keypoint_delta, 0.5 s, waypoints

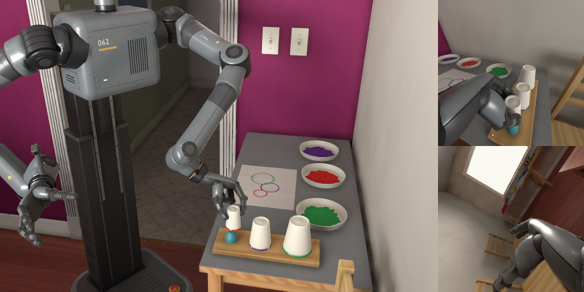R -378 562 807, 81 -5 -58, -55 25 -80, 96, tips 17 -13 122, 29 106 123, 6 107 125, -18 107 121. L 39 707 1019, 28 79 -54, -89 1 -45, 33, tips 17 -21 124, 26 -69 125, 6 -71 124, -13 -42 59. Base. Camera 813, 0 44 90, 100 0 0

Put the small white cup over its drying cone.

R500500500 L495536494511500508485500494t500494499i500503499m500503499r500500500 B500500500
